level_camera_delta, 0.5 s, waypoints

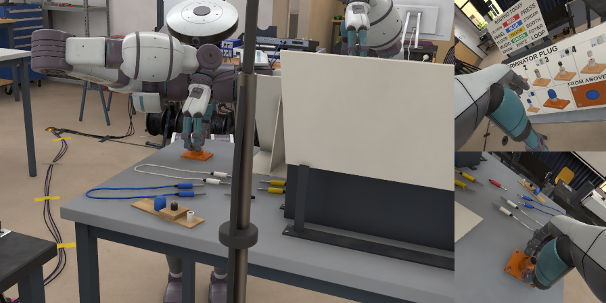R -70 471 1480, 1 100 1, -34 1 -94, 30, tips 21 33 153, 33 83 154, 9 83 154. L 367 227 1547, 0 100 -1, 0 1 100, 119, tips 22 14 152, 30 -130 154, 6 -130 154. Base. Camera 515, 1 32 95, 100 -3 0

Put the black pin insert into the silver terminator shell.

R499467490500499500499t500500500i500500500m500500500 L500500500501500500500 B500500500
